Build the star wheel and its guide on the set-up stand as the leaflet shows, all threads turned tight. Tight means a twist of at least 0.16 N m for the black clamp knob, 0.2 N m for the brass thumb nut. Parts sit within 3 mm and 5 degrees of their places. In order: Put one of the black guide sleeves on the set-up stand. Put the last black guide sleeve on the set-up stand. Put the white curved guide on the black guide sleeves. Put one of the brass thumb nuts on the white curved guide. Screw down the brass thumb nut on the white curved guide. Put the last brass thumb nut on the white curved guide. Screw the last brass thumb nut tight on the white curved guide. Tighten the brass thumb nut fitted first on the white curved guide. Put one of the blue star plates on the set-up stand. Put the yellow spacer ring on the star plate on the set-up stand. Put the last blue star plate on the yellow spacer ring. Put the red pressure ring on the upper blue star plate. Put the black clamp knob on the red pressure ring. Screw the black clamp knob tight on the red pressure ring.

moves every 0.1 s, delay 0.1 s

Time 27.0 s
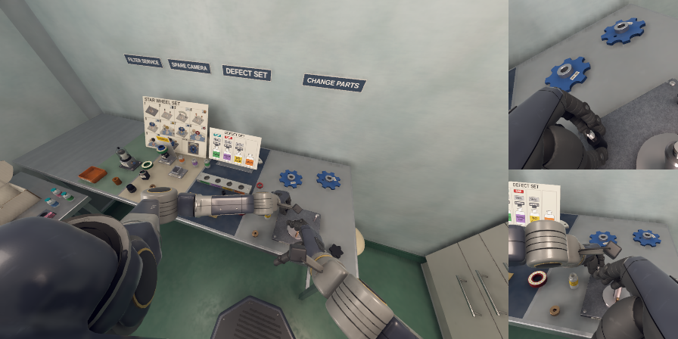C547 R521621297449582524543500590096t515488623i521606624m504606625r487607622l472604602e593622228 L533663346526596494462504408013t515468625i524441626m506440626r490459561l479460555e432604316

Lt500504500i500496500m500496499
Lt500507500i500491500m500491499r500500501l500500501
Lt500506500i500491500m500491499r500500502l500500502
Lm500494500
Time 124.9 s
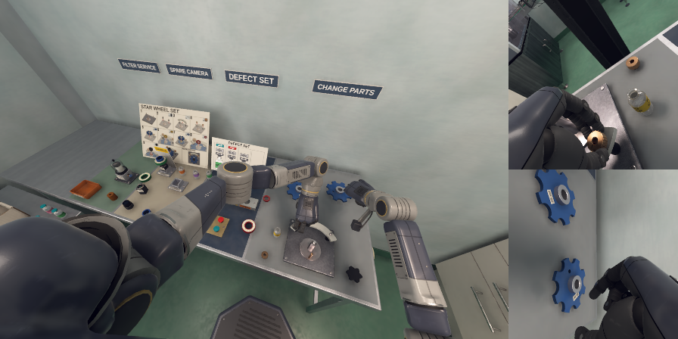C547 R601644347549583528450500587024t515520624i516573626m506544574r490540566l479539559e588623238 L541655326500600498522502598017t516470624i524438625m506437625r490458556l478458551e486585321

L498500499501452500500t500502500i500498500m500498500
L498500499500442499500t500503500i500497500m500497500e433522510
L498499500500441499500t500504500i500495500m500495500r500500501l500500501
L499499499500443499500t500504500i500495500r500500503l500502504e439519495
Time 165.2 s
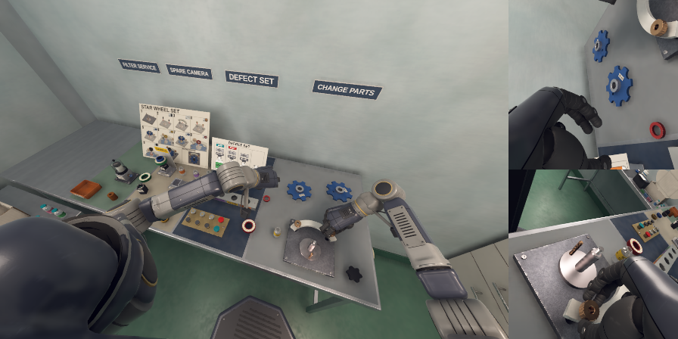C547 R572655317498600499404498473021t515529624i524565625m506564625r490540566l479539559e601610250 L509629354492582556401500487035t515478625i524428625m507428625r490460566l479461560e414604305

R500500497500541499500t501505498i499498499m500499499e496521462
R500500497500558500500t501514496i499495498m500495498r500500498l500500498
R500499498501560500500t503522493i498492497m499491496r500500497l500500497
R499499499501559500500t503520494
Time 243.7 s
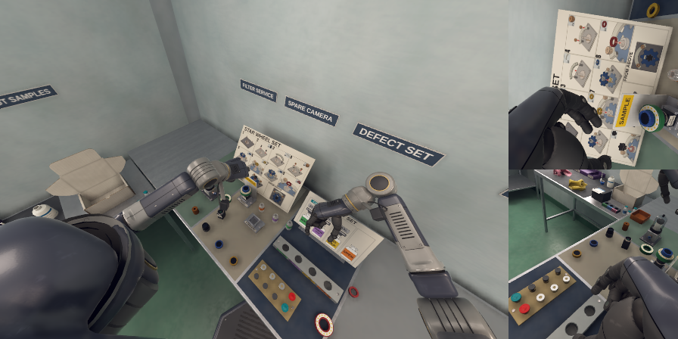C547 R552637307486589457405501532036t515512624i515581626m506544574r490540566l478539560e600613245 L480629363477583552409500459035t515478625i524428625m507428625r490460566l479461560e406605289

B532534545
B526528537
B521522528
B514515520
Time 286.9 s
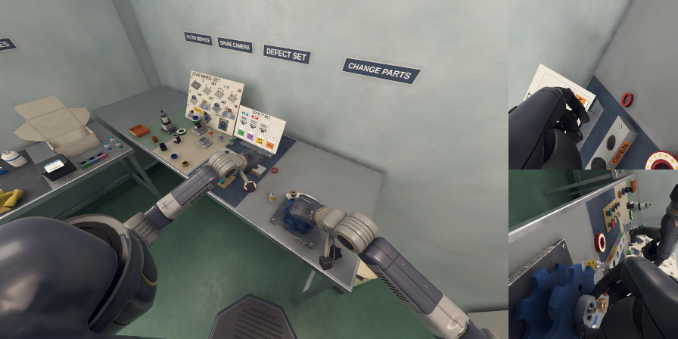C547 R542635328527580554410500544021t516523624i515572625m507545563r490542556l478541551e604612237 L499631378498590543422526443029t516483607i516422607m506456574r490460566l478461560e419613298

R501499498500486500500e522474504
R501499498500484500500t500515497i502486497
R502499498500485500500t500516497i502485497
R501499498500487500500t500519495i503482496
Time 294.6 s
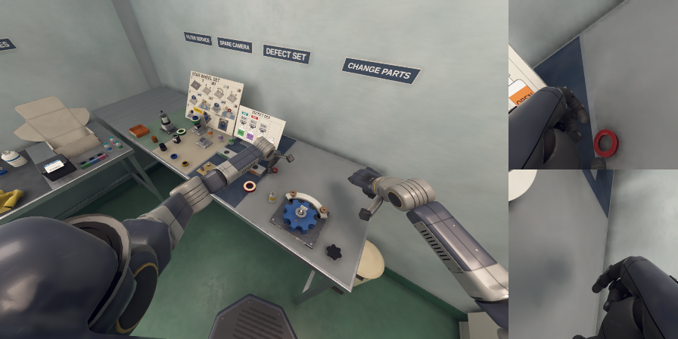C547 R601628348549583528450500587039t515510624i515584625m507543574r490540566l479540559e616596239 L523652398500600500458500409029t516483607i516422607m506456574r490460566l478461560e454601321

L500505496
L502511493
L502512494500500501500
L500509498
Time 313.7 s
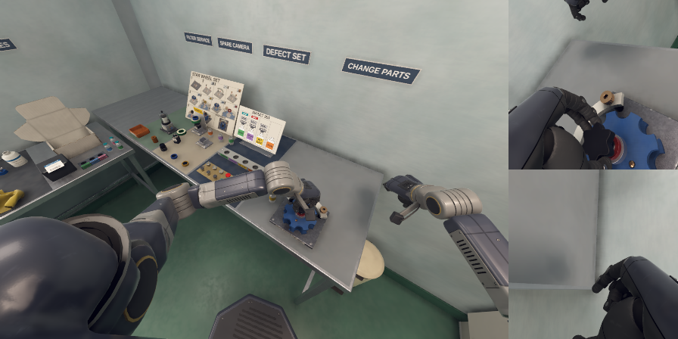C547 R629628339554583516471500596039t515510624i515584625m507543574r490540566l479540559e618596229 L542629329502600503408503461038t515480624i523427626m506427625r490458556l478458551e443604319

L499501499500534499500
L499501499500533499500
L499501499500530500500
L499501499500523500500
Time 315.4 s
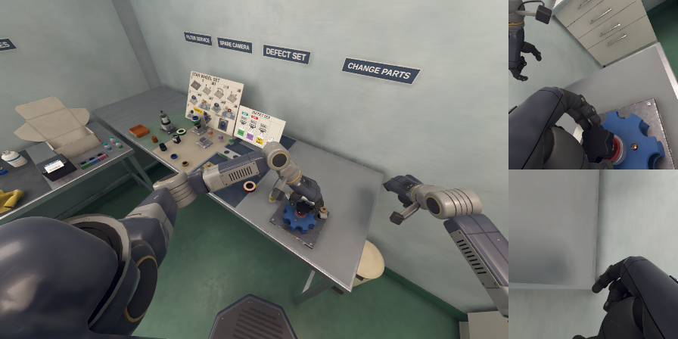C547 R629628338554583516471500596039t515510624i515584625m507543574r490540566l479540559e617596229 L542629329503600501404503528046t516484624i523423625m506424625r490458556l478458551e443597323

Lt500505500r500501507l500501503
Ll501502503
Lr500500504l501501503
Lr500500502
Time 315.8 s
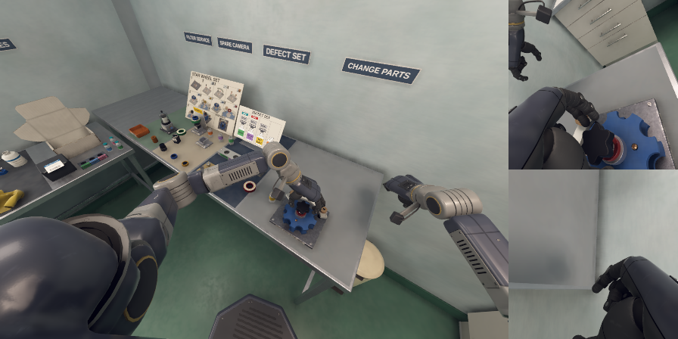C547 R629628338554583516471500596039t515510624i515584625m507543574r490540566l479540559e617596229 L542629329504600501404503528060t516491624i523416625m506416625r490460563l478460555e443597323

Lr500500502
Ll500500502
L497499498500499500500
L487498491499496501500
L477498483498492502500
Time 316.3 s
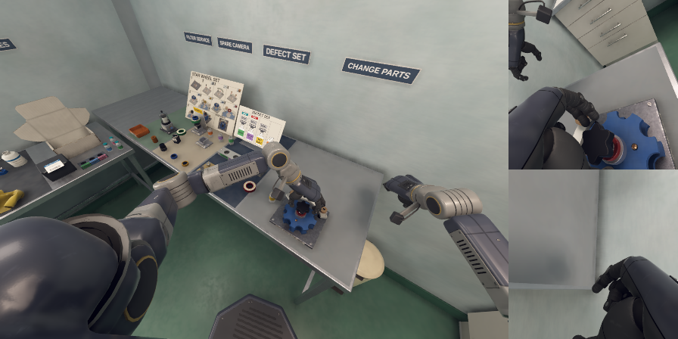C547 R629628338554583516471500596039t515510624i515584625m507543574r490540566l479540559e617596229 L542629329504600501404503528060t515491624i523416625m506416625r490460566l479461559e442597323

L474499483499490501500
L476499487500490501500
L479500497500490500500m500506499
L481500508500490500500m500508499
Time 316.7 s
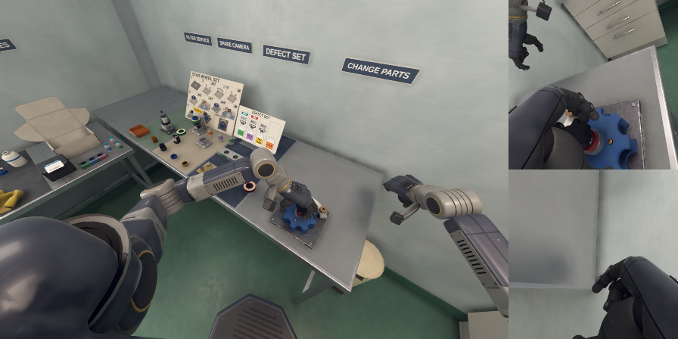C547 R629628339554583517471500596039t515510624i515584625m507543574r490540566l479540559e617596229 L532629322502600500401502515063t515491624i523416625m507410626r490460566l479461559e433601319

L485500517500490500500m499508499e488499496
L489500525500489500500m497508500
L497502531501487501500
L505504529500488501500m497497502
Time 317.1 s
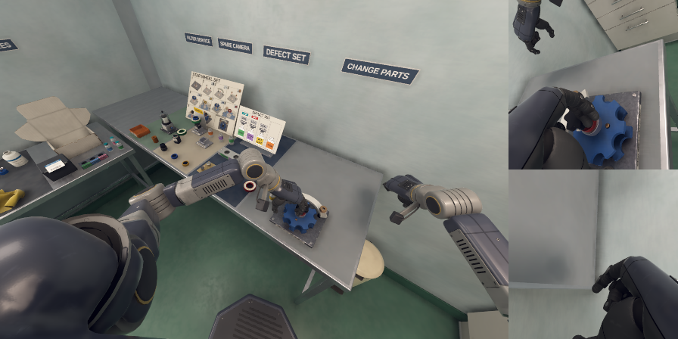C546 R629628339554583517471500596039t515510624i515584625m507543574r490540566l479540559e618596231 L527628327503600500400503502057t515491624i524416625m509423624r490460566l479461559e428602317

L513503520500489501500m497496501
L517502510500489501500i500491500m499496500
L520501498500490501500i501490500
L522500489500490500500i502490500
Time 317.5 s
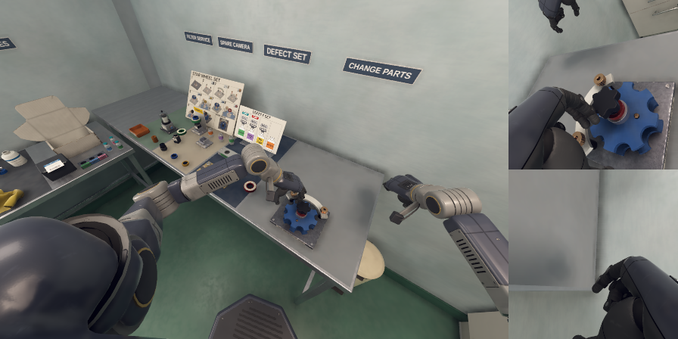C547 R629628339554583516471500596039t515510624i515584625m507543574r490540566l479540559e618595229 L530629335502600500401502485056t516491624i522421625m505418625r490460566l479461559e431601317

L520499480500490500500m501499500
L516500473500491500500
L510500470501491500500i502501500e512504500
L504500470500491500500i502503500
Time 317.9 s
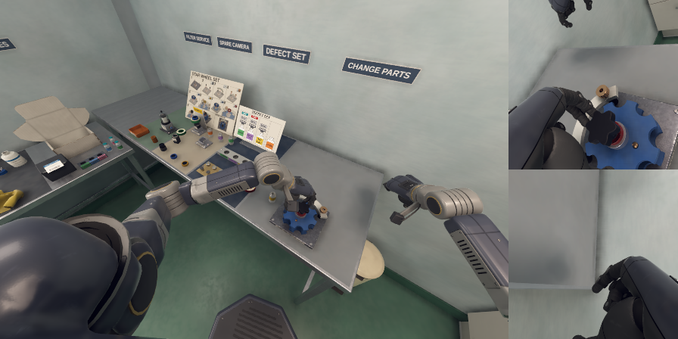C547 R629628338554583516471500596039t515510624i515584625m507543574r490540566l479540559e617596229 L538629329502600500405502470063t516491624i523410625m506415625r490460566l479461559e438603318

L497500472500491500500i500504500
L490500477500490500500i499504500m500506500
L484500485500490500500m500508499
L480500495500490500500m499510499
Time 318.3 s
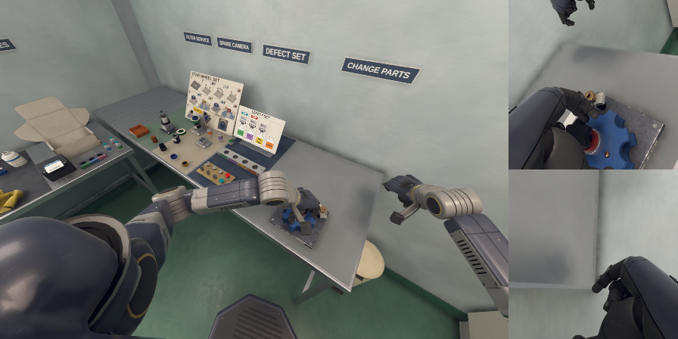C547 R629628338554583516471500596039t515510624i515584625m507543574r490540566l479540559e617596229 L538629319502600501410502457064t515491624i524414625m507409626r490460566l479461559e440606316

L478501506500489501500m498510499
L478501516500489501500m497508500
L482503526500492501500e486498497
L489503529m497496501
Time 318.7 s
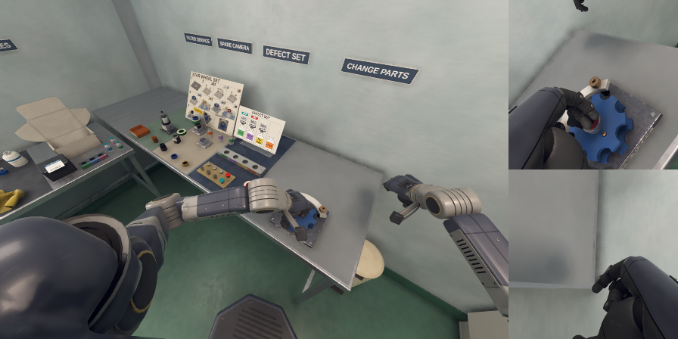C547 R629628339554583517471500596039t515510624i515584625m507543574r490540566l479540559e618596231 L530628320503600501417503445057t515491624i524416625m508424624r490460566l479461559e435609313

L498503529m498495501
L508503523i500490500m500495500
L517502513i500489500
L523501503i501488500
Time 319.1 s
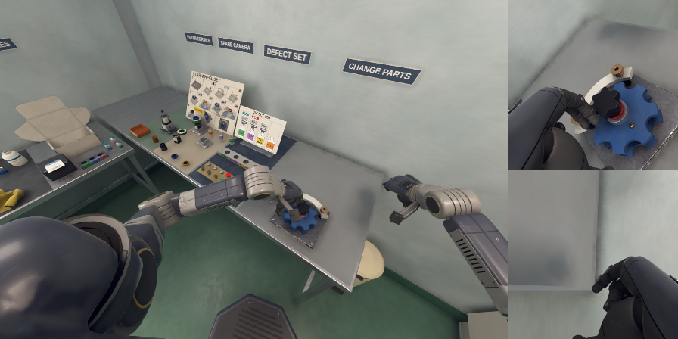C547 R629628339554583516470500596039t515510624i515584625m507543574r490540566l479540559e618596230 L529629330502600501419502442056t516491624i523423625m505418625r490460566l479461559e434607314

L525500492i502491500m501499500
L524500482
L517500476i502500501e519498505
L510500473i501503501e513499503
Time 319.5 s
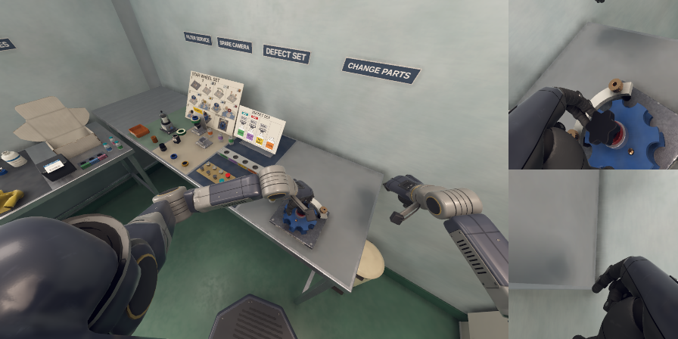C547 R629628338554583516471500596039t515510624i515584625m507543574r490540566l479540559e617596229 L538629328502600501419502442064t516491624i523409625m506416625r490460566l479461559e442606317

L501500473i500505500m500503500
L492500476i499505500m500506500
L482500484m499508500
L476500494m499510499
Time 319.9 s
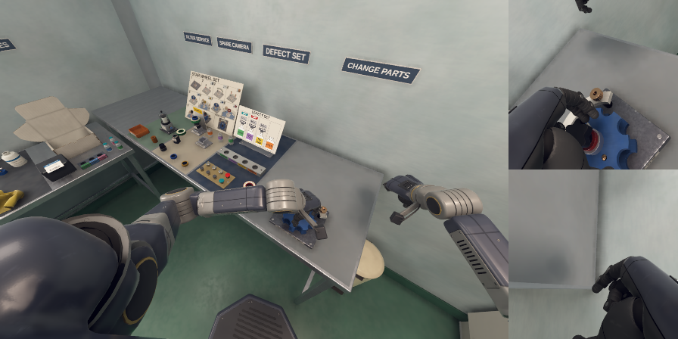C547 R629628338554583516471500596039t515510624i515584625m507543574r490540566l479540559e617596229 L540629318502600501418502442064t515491624i524414625m507409626r490460566l479461559e444607316

L473501507m497511499
L473502518m497509499
L478503528
L488503529m497496502e487494502
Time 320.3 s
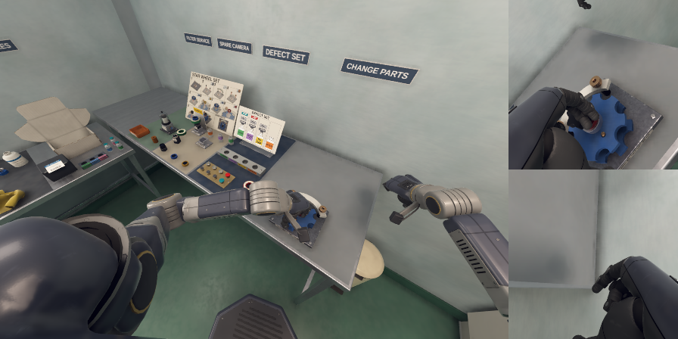C546 R629628339554583517471500596039t515510624i515584625m507543574r490540566l479540559e617596231 L530629320503600502418503443057t515491624i523416626m508424624r490460566l479461559e435609314

L499502529m498496501
L509502523i500491500m500495501
L518502513i501490500m501496500
L523500503i502489500
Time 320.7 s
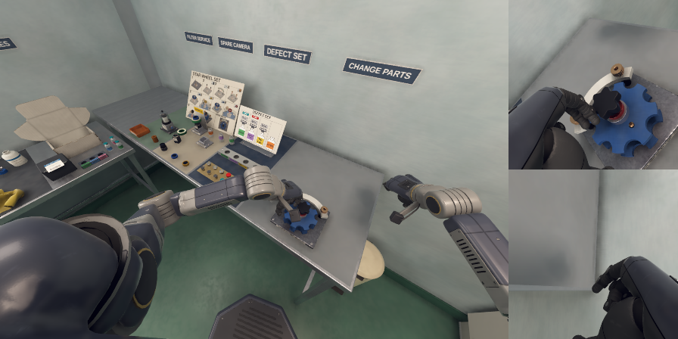C547 R629628339554583516471500596039t515510624i515584625m507543574r490540566l479540559e618595229 L529629330502600501419502442056t516491624i522422625m505418625r490460566l479461559e433606314

L524496492i502492500
L523493482i503496500
L517494476
L510497473i502502500e514498503
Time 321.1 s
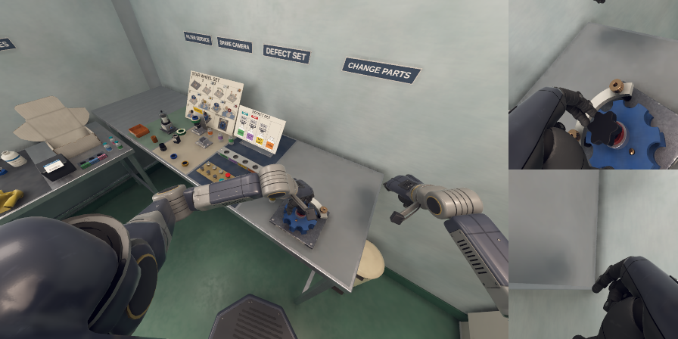C547 R629628338554583516471500596039t515510624i515584625m507543574r490540566l479540559e617595229 L538628328501600501419502442063t516491624i523410625m506416625r490460566l479461559e442605318

L501499473i500504500
L492501476i499505500m501505500
L483501484m501507500
L477502494i499502500m500508500
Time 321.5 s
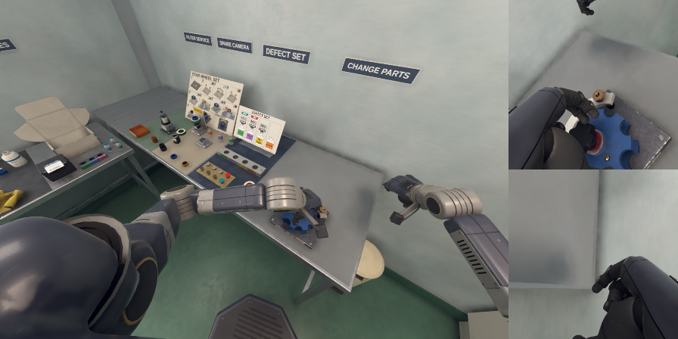C547 R629628338554583516471500596039t515510624i515584625m507543574r490540566l479540559e617596229 L540627318502600501419503442064t516491624i525414625m507411625r490460566l479461559e445606318

L474502506m499508499
L474502517m498506499e475499494
L480502524m498501500
L488501526m498499501
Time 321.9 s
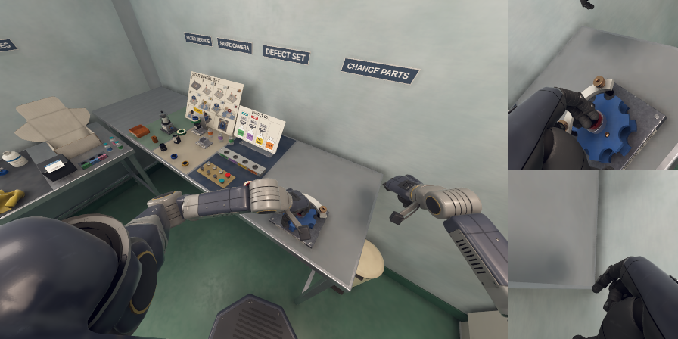C547 R629628339554583517471500596039t515510624i515584625m507543574r490540566l479540559e617596230 L530627320502600501418503442058t515491624i524416625m508420624r490460566l479461559e435607315

L499501526m499497501
L508501522i500494500m500497500
L516501514i500491500m500497500
L523501504i501490500
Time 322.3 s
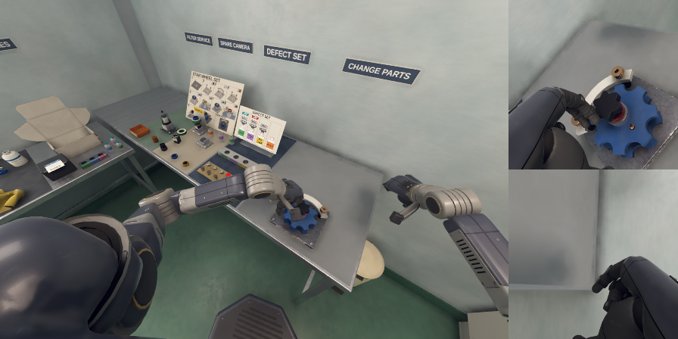C547 R629628339554583516471500596039t515510624i515584625m507543574r490540566l479540559e618596230 L529628330502600501419502442056t516491624i523423625m506418625r490460566l479461559e434605315

L525501492i502491500
L524501483i502493500e523496508
L518500476i502497501
L510500472
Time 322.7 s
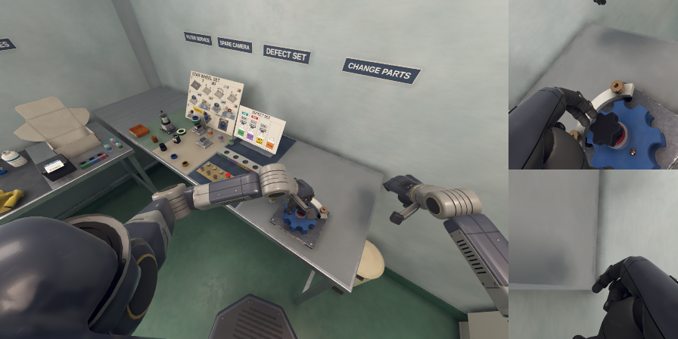C547 R629628338554583516471500596039t515510624i515584625m507543574r490540566l479540559e618596229 L538628328502600501419502442063t516491624i523411625m506416625r490460566l479461559e442604318

L500501472i500504500
L492503475i499505500
L484503482m502509500
L478503489m503516500
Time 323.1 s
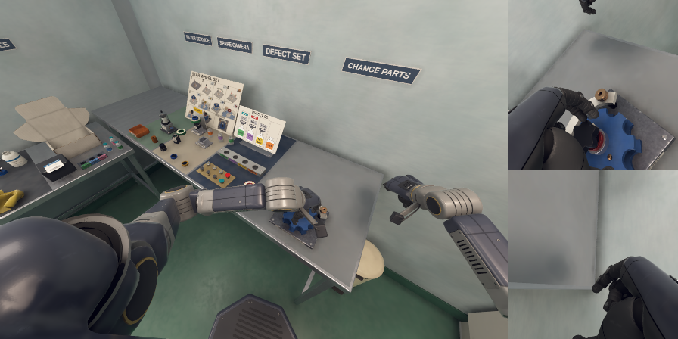C547 R629628338554583516471500596039t515510624i515584625m507543574r490540566l479540559e617596229 L539627319503600502419503441068t516491624i524414625m504403625r490460566l479461559e445605317

L474502499i500501500m502525499e476501494
L472501508m499535499
L475500517m496544498
L477500524m492550497
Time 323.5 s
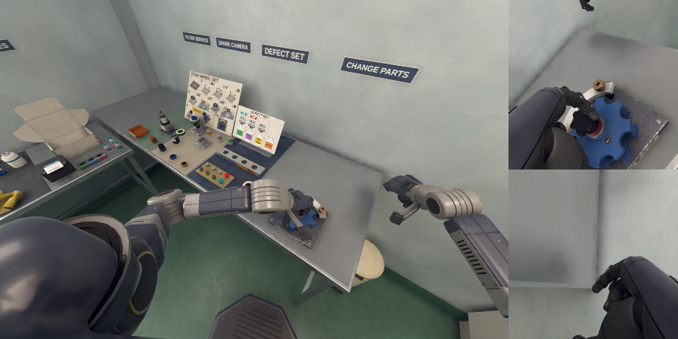C547 R628629338553583516471500596039t515510624i515584625m507543574r490540566l479540559e616596229 L531628319503600501417503444076t515491624i525416625m514385623r490460566l479461559e434607314

L479500523m489555495
L480500520m487558494
Li493500500
Li492500500
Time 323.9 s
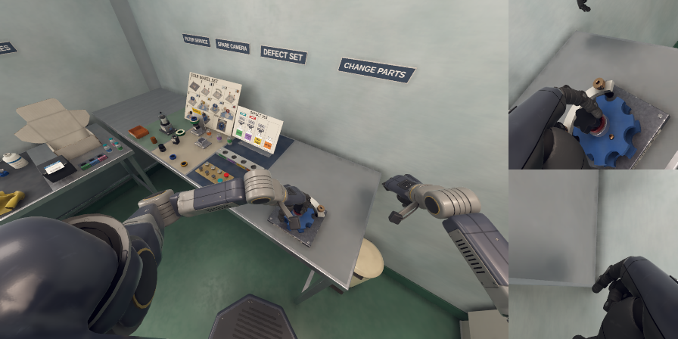C546 R627629339553583517470500596039t515510624i515584625m507543574r490540566l479540559e615596231 L529628323503600499414502449076t515491624i530416625m518385623r490460566l479461559e429606315

Li491501500m486559494
Li490501500
Li489501499m486560492
L482500521i488501499m487559494
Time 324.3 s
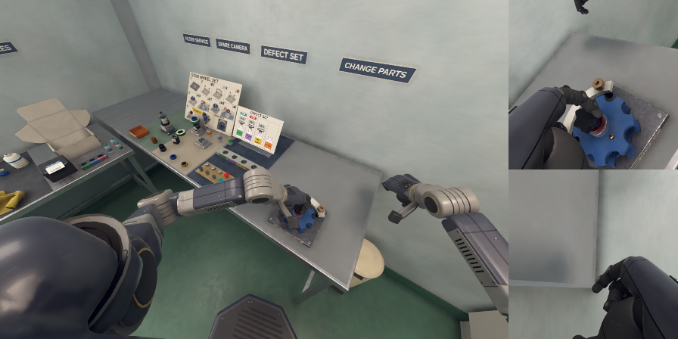C546 R627629339553583517471500596039t515510624i515584625m507543574r490540566l479540559e615596231 L529628323504600499413503450076t515491624i530416626m516385623r490460566l479461559e429606315

L486500530
L498504529m498527493
L517504513i496500500m501485505
L528500501i503499501m502475507
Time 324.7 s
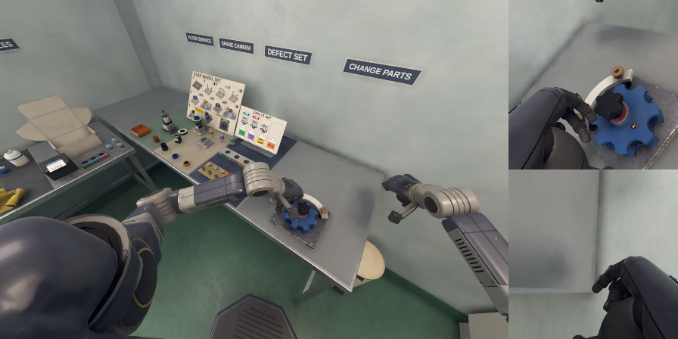C547 R629628339554582516470500596039t515510624i515584625m507543574r490540566l479540559e619596230 L530628330503600501417502444047t516491624i519417625m503442618r490460566l479461559e434605315

L532498493m502478506e528492513
L527498491m503489502
L513500493i504500500
L501499499
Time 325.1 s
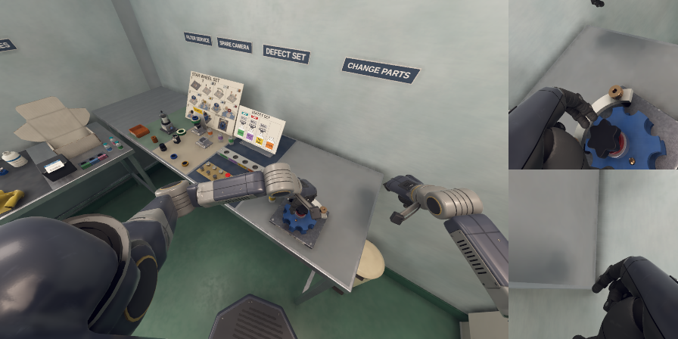C547 R629628338554583516471500596039t515510624i515584625m507543574r490540566l479540559e617596229 L541628329501600501418501442060t516491624i521415625m505417625r490460566l479461559e443602320

hold
hold
L499504500500502500500
L498507500500503500500t499495500i500504500m500504500
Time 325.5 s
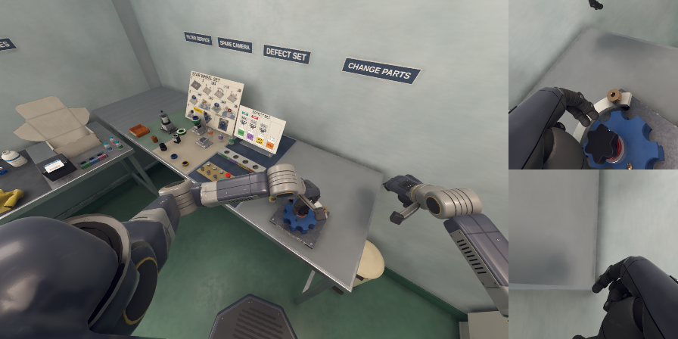C547 R629628338554583516471500596039t515510624i515584625m507543574r490540566l479540559e618596229 L542628329502600501418502442060t516491624i524415625m507416625r490460566l479461559e445602320

L498505500t499487500i500512500m500512500
Lt500487500i500512500m500512500
L498500499t500489500i500512500m500512500
Lt500502500i500501500m500501500
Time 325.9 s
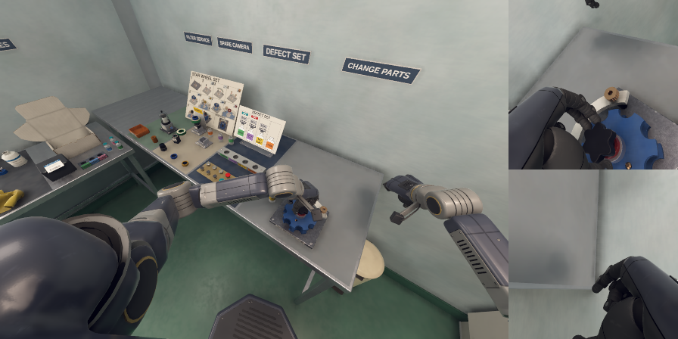C547 R629628338554583516471500596039t515510624i515584625m507543574r490540566l479540559e617596229 L542630329501600501417502444041t515481624i524425625m507425626r490460566l479461559e444603319

Lt501493499i499504499m499505498r500500499l500499499
Lt501482496i499508498m499509496r500500497l500499498
Lt502475493i499512497m499513495l501500497
Lt502476494r500500497l501499497
Lt502475494i499514497m500515496r500500497
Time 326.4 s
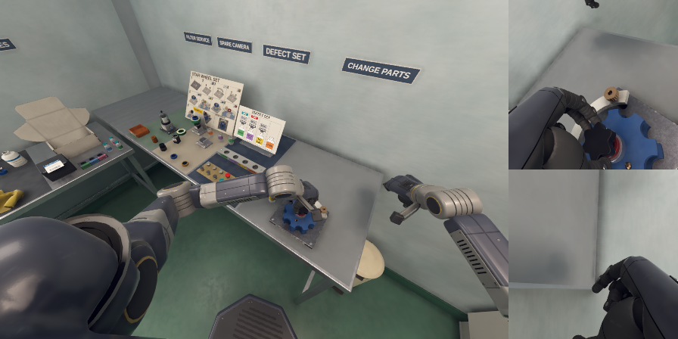C547 R629628338554583516471500596039t515510624i515584625m507543574r490540566l479540559e617596229 L542630329501600501417502444038t515479624i524426625m506426625r490460563l479461557e444603319

Lt502476494r500500497l500500498
Lr500500497l500500498
Ll500500498
Lr500499497l500499498
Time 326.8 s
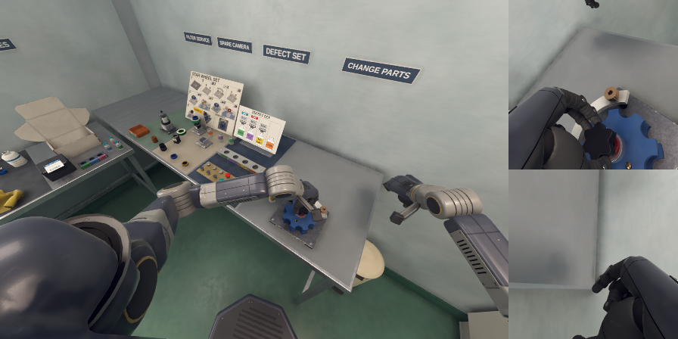C547 R629628338554583516471500596039t515510624i515584625m507543574r490540566l479540559e617596229 L542630329501600501417502444038t515479624i524427625m507427626r490460560l479460554e444603319

hold
hold
Lr499499499l500499498
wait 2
L498499499500506500500r500499499
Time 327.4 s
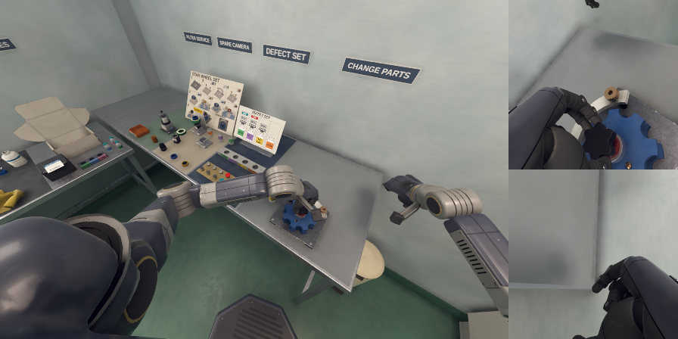C547 R629628338554583516471500596039t515510624i515584625m507543574r490540566l479540559e617596229 L542630329501600501417502444038t515479624i524427625m507427626r490458557l478458551e444603319

L498500499500511500500
L499500499500513500500
L499499498500514500500
L499500498500514500500t498475493m499512496
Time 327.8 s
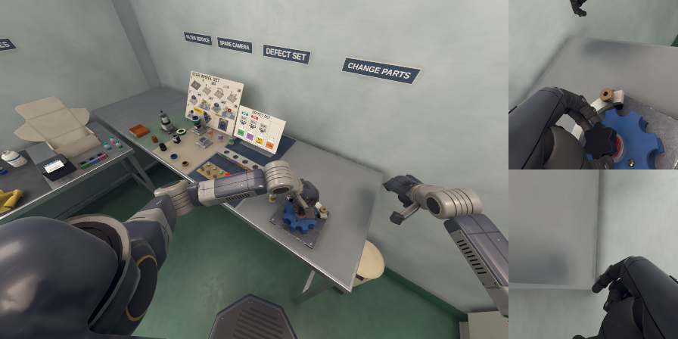C547 R629628338554583516471500596039t515510624i515584625m507543574r490540566l479540559e617596229 L542630330501600501410501457038t518480624i524426625m507428625r490457556l478458551e442602320

L499500497500514499500e494494503
L498499497500511499500t496475493
L498499498500507500500
L499500498500506500500
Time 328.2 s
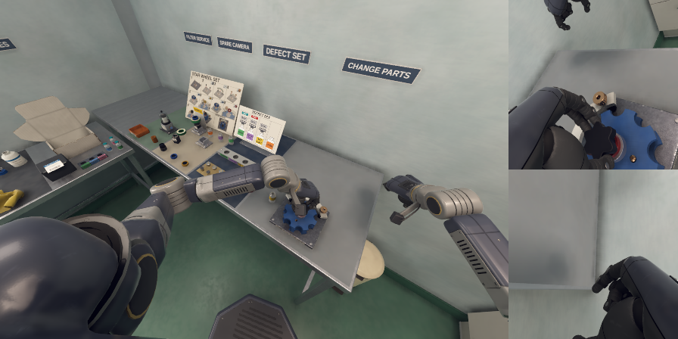C547 R629628338554583516471500596039t515510624i515584625m507543574r490540566l479540559e617596229 L542630329502600501404502472037t519479624i523426625m505428625r490457556l478458551e440600321

L499500497500506500500t494476493i499515497
L498499498500506500500
L499499498500506500500
L499500498500505500500
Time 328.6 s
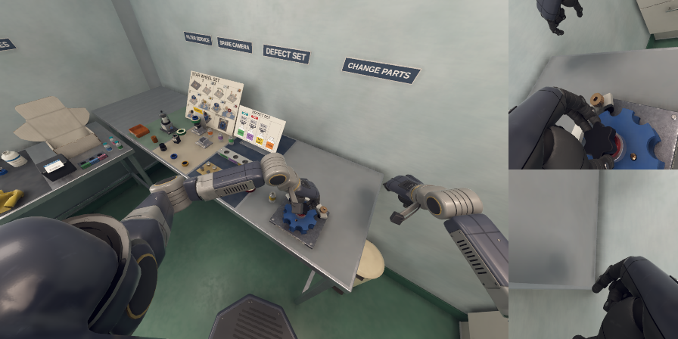C547 R629628338554583516471500596039t515510624i515584625m507543574r490540566l479540559e617596229 L542630330501600501402501479037t519479624i523426625m505428625r490457556l478458551e440599321

L498500498500505499500t493476493m501512496
L498499498500506500500
L498499498500506500500t492476493
L499500498500506500500
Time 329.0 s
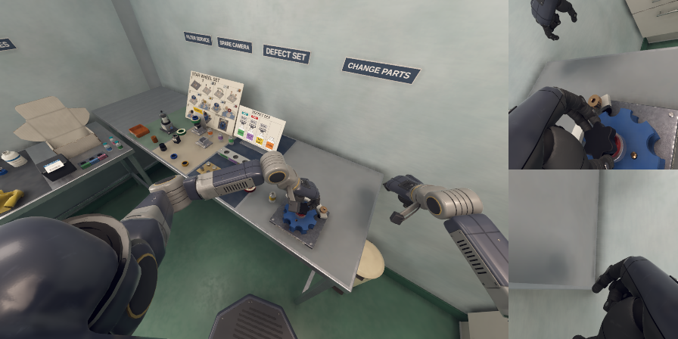C547 R629628338554583516471500596039t515510624i515584625m507543574r490540566l479540559e617596229 L542630330502600501401502485038t518479624i523426625m506428625r490457556l478458551e439599321

L498500498500507500500t491476493i500515497
L498499498500510500500
L498499498500512500500
L498500498500511500500t490476493
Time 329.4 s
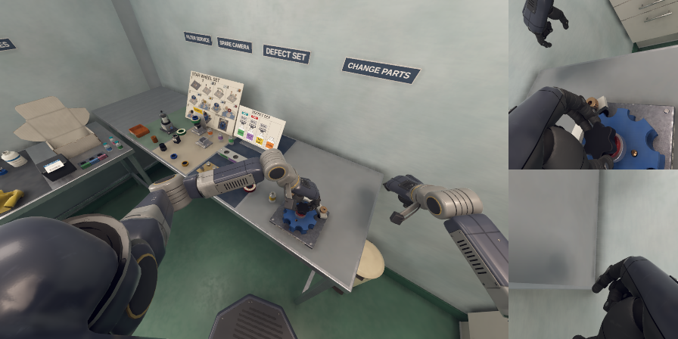C547 R629628338554583516471500596039t515510624i515584625m507543574r490540566l479540559e617596229 L542630330502600500400502495038t518479624i523426625m506428625r490457556l478458551e440598322

L498500498500508500500
L498499499500497500500
hold
hold
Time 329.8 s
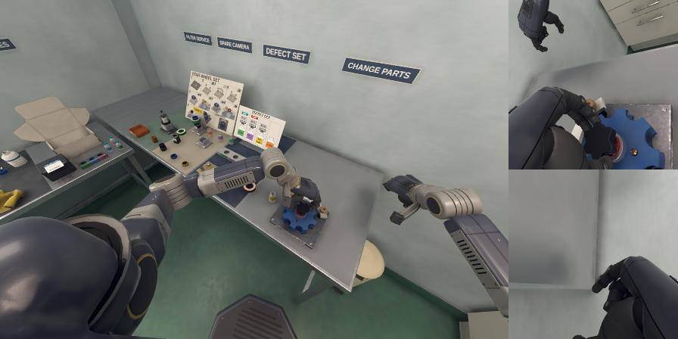C547 R629628338554583516471500596039t515510624i515584625m507543574r490540566l479540559e617596229 L542630329502600500400502497038t516479624i523426625m506428625r490457556l478458551e440598322

hold
Lt491476493
Lt494487497i500508499m500507498
Lt499499500i500501500m500501500
Lt500501500i500499500m500499500
Lt499502500i500498500m500498500
Lt499503500i500497500m500497500
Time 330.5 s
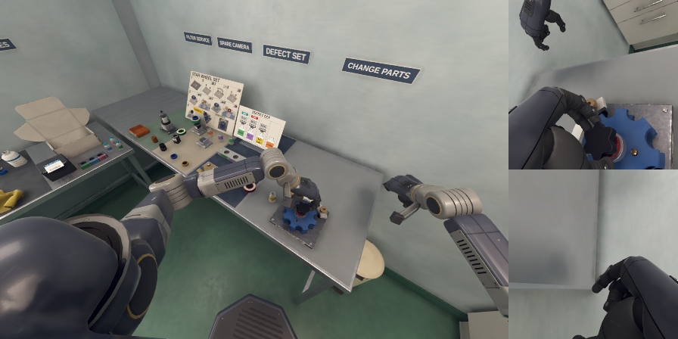C547 R629628338554583516471500596039t515510624i515584625m507543574r490540566l479540559e617596229 L542630330502600500400502497041t517481624i523424626m506426626r490457556l478458551e440598322

Lt499507500i500494500m500493500r500501502l500501501
Lt499509500i500490500m500490500r500501504l500501503
Li500494500m500493500l501502506
Li500498500r500501506
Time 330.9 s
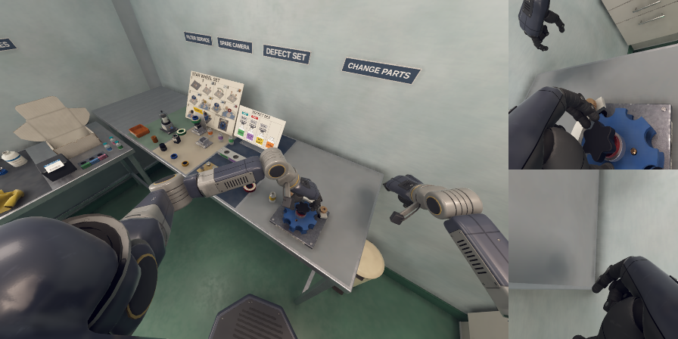C547 R629628338554583516471500596039t515510624i515584625m507543574r490540566l479540559e618596229 L542630330502600500400502497057t515489624i523416626m506417626r490459559l478459553e440598322

Ll500501502
L499499499r500501505l500500502
L499497499r500500502
L499496499r500500502l501501502
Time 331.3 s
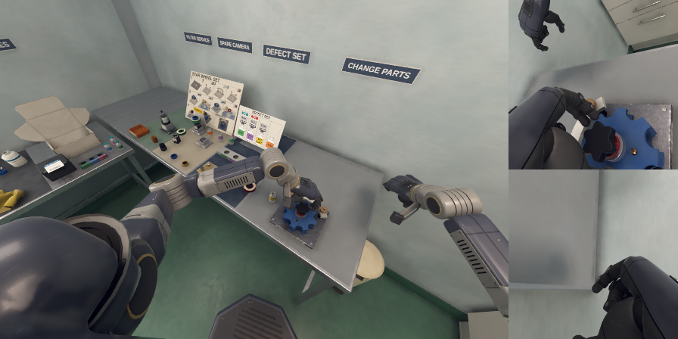C547 R629628338554583516471500596039t515510624i515584625m507543574r490540566l479540559e618596229 L542630330502600500400502497060t515491624i523415626m506416626r490460565l478461557e440598322

L499496499l500500502
L499497499l500500502
hold
hold
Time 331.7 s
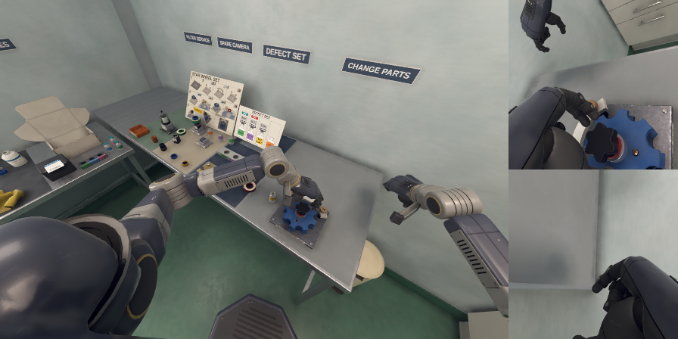C547 R629628338554583516471500596039t515510624i515584625m507543574r490540566l479540559e618596229 L542629330502600500400502497061t515491624i523415626m506416626r490460566l478461560e440597322

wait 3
L499489499
L498477500
L495470501501499498500
L489469504501497496500
